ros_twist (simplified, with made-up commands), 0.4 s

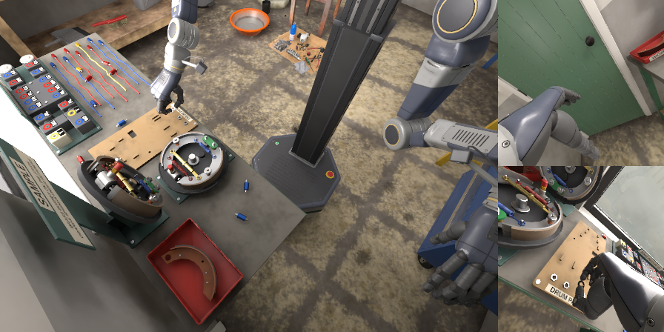R 404 -379 32, 0 0 -100, 99 -15 0, 5, tips 17 33 106, 18 60 108, 6 45 65, -10 42 58, -22 41 52. L 443 403 164, 29 0 -96, -96 0 -29, 96, tips 15 12 123, 21 -106 124, 4 -106 125, -13 -107 122, -28 -104 102. Base. Camera 700 138 640, -40 -27 -88, -59 81 2

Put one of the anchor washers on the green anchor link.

right_twist: {linear: {x: 0.027, y: 0.147, z: 0.116}, angular: {x: 0.00, y: 0.00, z: 0.00}}
right_gripper: {position: 0.000}
right_thumb: {thumb_x: 0.000, thumb_y: 0.000, thumb_z: 0.000}
right_index: {index_x: 0.000, index_y: 0.000, index_z: 0.000}
right_middle: {middle_x: 0.000, middle_y: 0.000, middle_z: 0.000}
right_ring: {ring_x: 0.000, ring_y: 0.000, ring_z: 0.000}
right_little: {little_x: 0.000, little_y: 0.000, little_z: 0.000}
left_twist: {linear: {x: 0.000, y: 0.000, z: 0.000}, angular: {x: 0.00, y: 0.00, z: 0.00}}
left_gripper: {position: 0.096}
left_thumb: {thumb_x: 0.000, thumb_y: 0.000, thumb_z: 0.000}
left_index: {index_x: 0.000, index_y: 0.000, index_z: 0.000}
left_middle: {middle_x: 0.000, middle_y: 0.000, middle_z: 0.000}
left_ring: {ring_x: 0.000, ring_y: 0.000, ring_z: 0.000}
left_little: {little_x: 0.000, little_y: 0.000, little_z: 0.000}
cmd_vel: {linear: {x: 0.000, y: 0.000}, angular: {z: 0.000}}
